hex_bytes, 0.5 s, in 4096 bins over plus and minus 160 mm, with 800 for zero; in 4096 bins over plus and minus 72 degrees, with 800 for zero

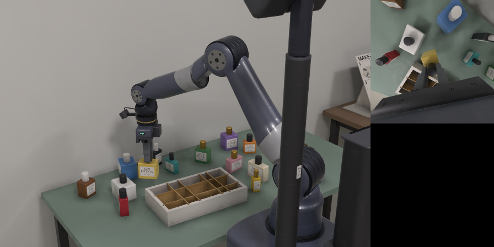R -136 768 1521, 0 100 0, 17 0 99, 23. Base. Camera 899, -1 39 92, 100 2 0

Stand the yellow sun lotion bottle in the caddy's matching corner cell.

5CD50770B8007FC4BFFFF800800800
